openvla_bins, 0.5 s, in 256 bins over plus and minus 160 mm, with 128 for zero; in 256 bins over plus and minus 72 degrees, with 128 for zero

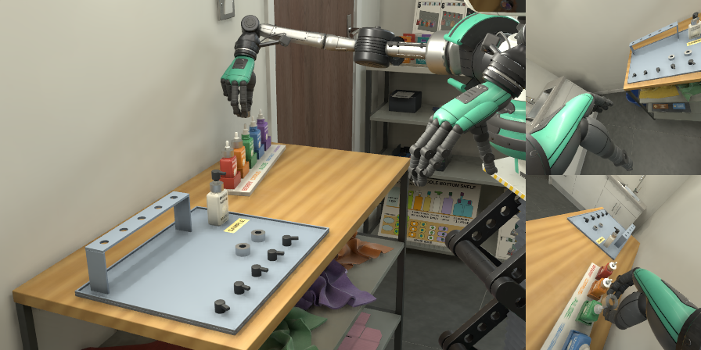R -47 -170 1833, 3 94 34, -34 33 -88, 22, tips 15 27 124, 23 65 126, 6 65 125, -10 42 56, -22 42 51. L 283 -7 1042, 3 94 34, 99 -8 14, 96, tips 15 12 123, 21 -106 124, 4 -106 125, -13 -107 122, -28 -104 102. Base. Camera 636, -3 -94 -34

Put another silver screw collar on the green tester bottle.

127 134 134 128 128 128 21 127 128 128 128 128 128 128 128 128 128 128 128 128 128 128 128 128 128 128 128 128 255 128 128 128 128 128 128 128 128 128 128 128 128 128 128 128 128 128 128
